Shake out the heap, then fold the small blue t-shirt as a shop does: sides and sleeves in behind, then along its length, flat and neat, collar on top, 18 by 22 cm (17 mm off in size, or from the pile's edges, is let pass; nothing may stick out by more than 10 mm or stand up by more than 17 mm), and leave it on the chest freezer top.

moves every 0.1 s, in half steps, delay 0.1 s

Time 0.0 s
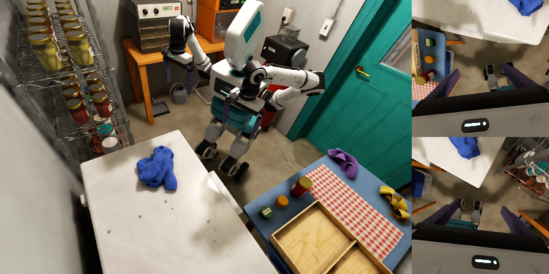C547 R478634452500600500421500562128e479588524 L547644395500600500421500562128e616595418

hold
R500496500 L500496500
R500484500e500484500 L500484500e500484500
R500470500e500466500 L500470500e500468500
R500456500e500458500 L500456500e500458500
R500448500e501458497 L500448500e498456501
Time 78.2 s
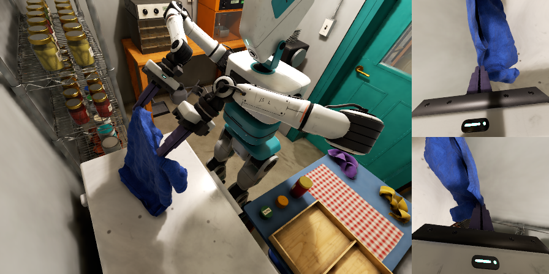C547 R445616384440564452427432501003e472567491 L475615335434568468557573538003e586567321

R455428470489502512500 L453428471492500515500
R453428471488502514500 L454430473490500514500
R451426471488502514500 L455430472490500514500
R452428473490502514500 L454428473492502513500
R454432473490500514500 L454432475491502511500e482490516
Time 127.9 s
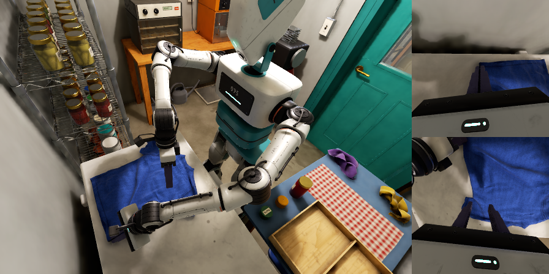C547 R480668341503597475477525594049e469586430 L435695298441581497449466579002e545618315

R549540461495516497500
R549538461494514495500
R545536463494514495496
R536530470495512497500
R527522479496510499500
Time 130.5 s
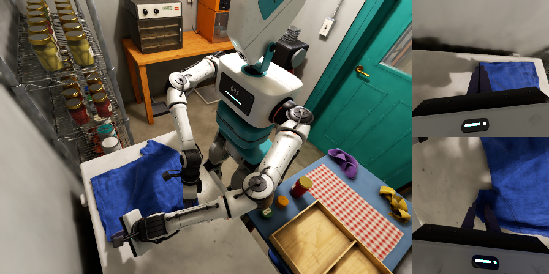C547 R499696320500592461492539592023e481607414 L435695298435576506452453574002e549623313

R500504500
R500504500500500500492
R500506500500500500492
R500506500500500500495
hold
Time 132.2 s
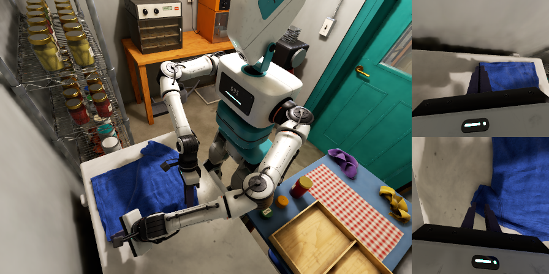C547 R500686327507591458465541584025e472600422 L435695298435576506452453574002e549623313

R505490509496468514504
R505492509496468514500
R502492508496470514503
R502494508497472516500
R504494505497470516503
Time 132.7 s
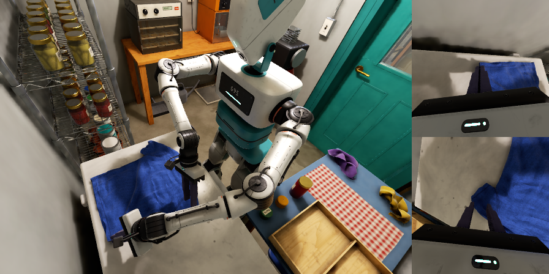C547 R501684329508590457437538568037e470599425 L435695298435576506452453574002e549623313

R504496505497470516500
R502496506495472516500
R502496506495472518500
R503498503495472518504
R503498503497472518500
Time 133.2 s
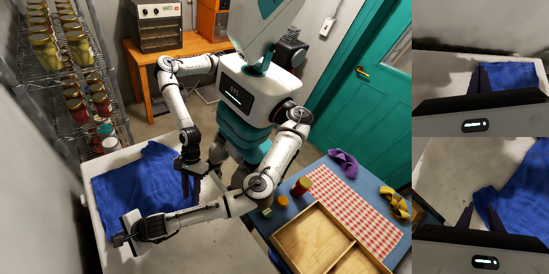C547 R502682331506589455416529546040e469597426 L435695298435576506452453574002e549623313

R501498502498472520500e507486496
R501498502496474520500
R503500501496474520500
R501500502496474520500
R501500502496474520500
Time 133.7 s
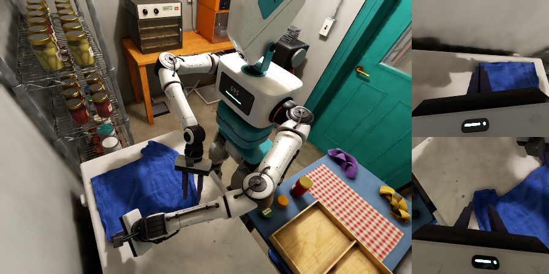C547 R503682331501588453403513521044e470594425 L435695298435576506452453574002e549623313

R501500502497478516500
R500500500497486511500
R499500498498494507500
R500500500499498503500
hold
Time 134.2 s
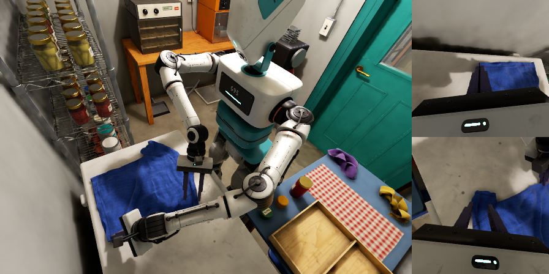C547 R503682331498587450400500504044e471592425 L435695298435576506452453574002e549623313

hold
R505504494500498500500
R513510488500498500497
R519520481498496501500
R521528479
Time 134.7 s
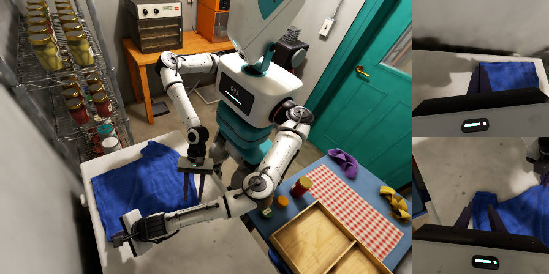C547 R504683330498586450400500503044e472593424 L435695298435576506452453574002e549623313

R517534480497498499500
R513536481497498499500
R505540484
R502540487
R499532490e502536493
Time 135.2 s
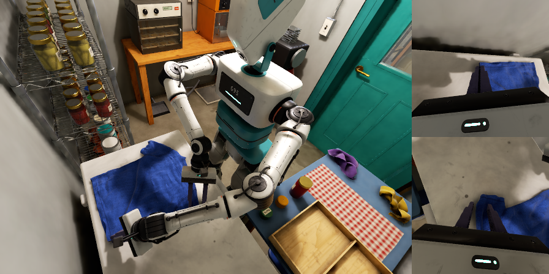C547 R508692325500586449400500501041e476600418 L435695298435576506452453574002e549623313

R498522494e494534502
R497512499
hold
R500502500
hold
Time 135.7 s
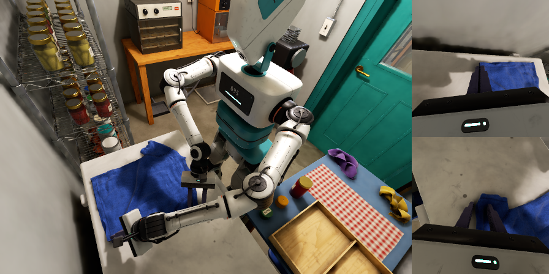C547 R508697324500586448400500501041e475606418 L435695298435576506452453574002e549623313

R500502500500500500493
hold
hold
hold
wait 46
R500502500502500499490
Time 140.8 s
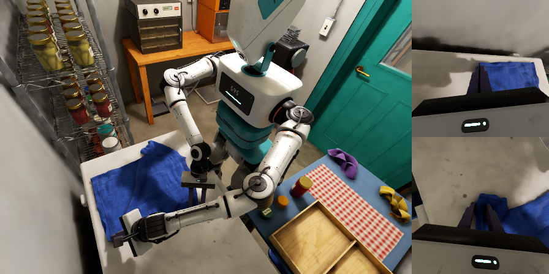C547 R507697324499585448400500501034e476606418 L435695298435576506452453574002e549623313

R500502500502500499490
R502502499500500500490
hold
hold
hold
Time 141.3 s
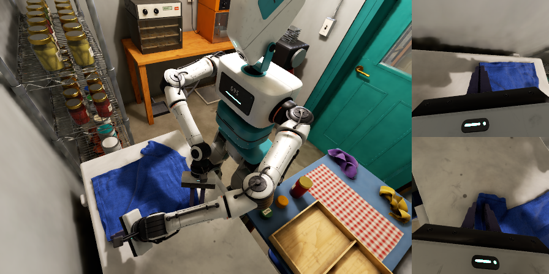C547 R507697324499586448400500501024e476606418 L435695298435576506452453574002e549623313

R500502500500500500493
hold
hold
hold
R500502500501500497492
hold
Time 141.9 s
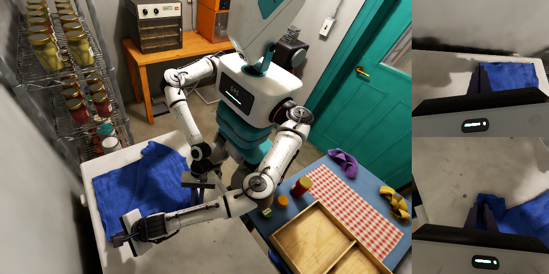C547 R507697324499586448400499501009e476606418 L435695298435576506452453574002e549623313

R502502499500500500500
hold
R501502502500500500495
hold
R500502500
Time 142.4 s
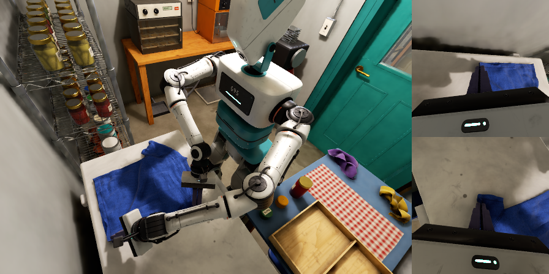C547 R508697324499586448400500501003e476606418 L435695298435576506452453574002e549623313

hold
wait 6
R498492501502502499500 L498496501
R499480503503506497500 L498490501
R495464506505512494500 L497484503
R493456511505516494500 L497482505499500498500
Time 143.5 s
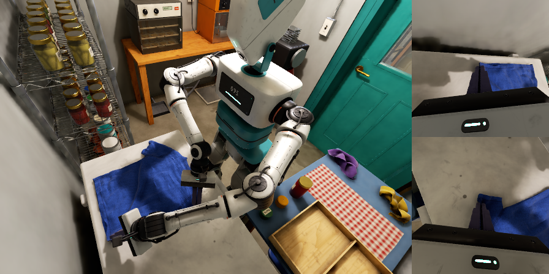C547 R507695324499586450400501504003e476605418 L435694298435576506452453574002e549622313

R490454516506522492500 L496480508497500499500
R487456519505526490500 L495480510496500499500
R484464522505530490500 L493484511495500497500
R481470527505532490500 L492486513492500496500
R480476529505532488500 L490488514491500497500
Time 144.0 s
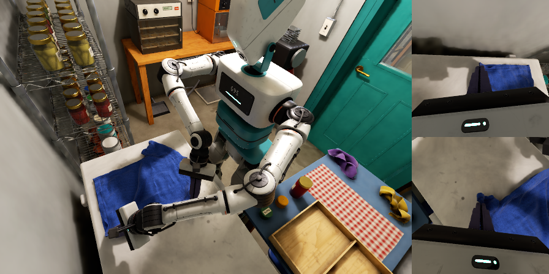C547 R504683329495589455404509528003e473597421 L433689300436577503452457576002e548618313

R480478529505532488500 L492490513491498497500
R480482529503532489500 L492492513491498497500
R480484529503532489500 L490494516491500497500
R479488532503532489500 L490496516488500495500
R479490534503532489500e491494511 L490496516488498495500e478472517
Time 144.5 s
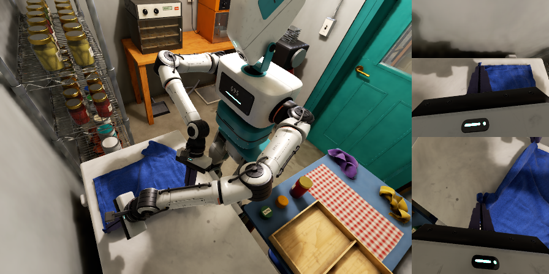C547 R498678337492591459419517556003e470592426 L431686304439579495450466579002e544613315

R479492534501532489500e486486523 L490496516488498495500
R477494534501532489500 L490496516488500495500
R477498534501532489500 L490500516486500496500
R477500533499532490500 L490500514486498494500
R477502534499532490500 L490502516486498494500
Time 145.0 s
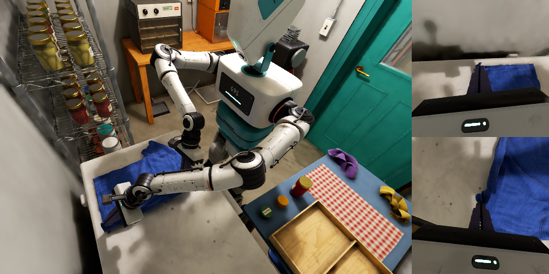C547 R492676347489592463441524577003e465589433 L428686308443580485448478582002e539607320

R479504534499532490500 L490500516486500496500
R479506532497532490500 L490504516486500496500
R479506532495532491500 L490504514486500494500
R481508531495532491500 L490504514488500495500
R481512531497532490500 L492506515488500495500
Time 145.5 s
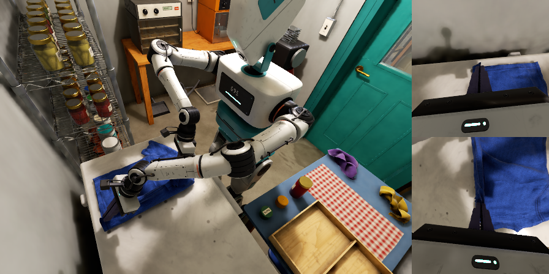C547 R486677356486592464470531590003e461588441 L425686312447581474447492584002e532606327

R482516529497532490500 L493508513490498495500
R481520527495532491500 L492510513491500497500e485514519
R483526526493532490500 L491512511491500497500e489518518
R486530521493532490500 L492514509491500497500
R487538519493530492500 L495518510491500497500
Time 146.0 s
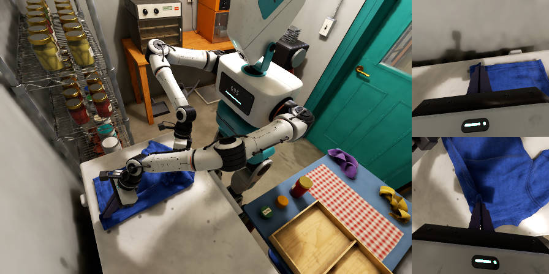C547 R481683363484592463501537593003e457591447 L423689316450580467446501584002e528608333

R488540516491526492500 L496520508491500499500
R493536511492520494500e492520509 L497518505494500500500e495522510
R495526506494512495500e497516503 L497514503496500499500e500522506
R501514502497506499500
hold
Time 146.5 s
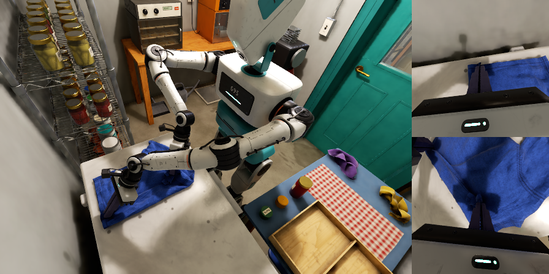C547 R479692366482590461521542588003e455597449 L422693317451578462446507584002e525613337

R500500500
hold
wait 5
R499500503
R496502508499500498500 L499500503
R493502513497498497500 L497502503499500498500
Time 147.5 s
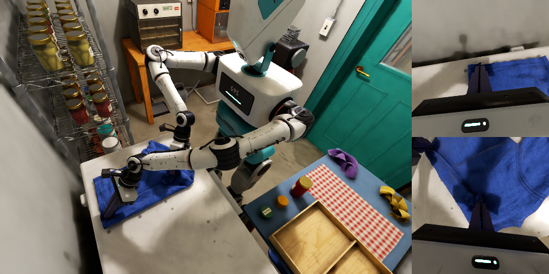C547 R479692366482590461521542588003e454598449 L422693317451578462446507584002e525613337

R494504514495498497500 L495504506497500499500
R492506515495498497500 L495504506497500499500
R494506514492498496500 L497502505497500499500
R495508512492498496500 L497504505497500499500
R497508511492498496500 L497508505497500499500
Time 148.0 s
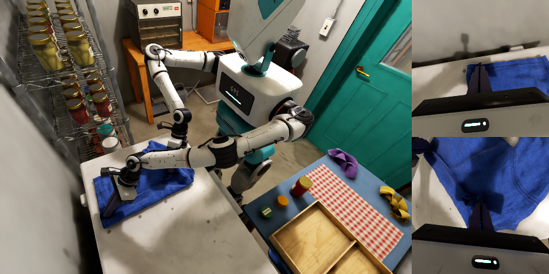C547 R477693370485589457521546586003e452600457 L421694318452578461446509584002e524614340

R496506508492498496500 L497508503
R499506504494496495521 L499506503499500498521
R501504502497498499500
hold
R500500500
